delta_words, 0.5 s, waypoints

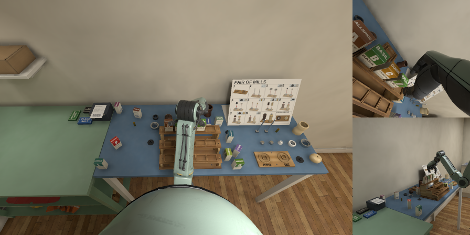R 131 603 496, 47 88 5, 1 -6 100, 31, tips 20 21 149, 19 91 150, 8 52 89, -13 48 80. Base. Head 5 50. Camera 837, 0 77 64, 100 0 0

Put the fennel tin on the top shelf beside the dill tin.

R right 23 up 11 near 15 tipaway 5 cw 17 tipleft 8 close 1t500500500i500500500m500500500r500500500 B500500500
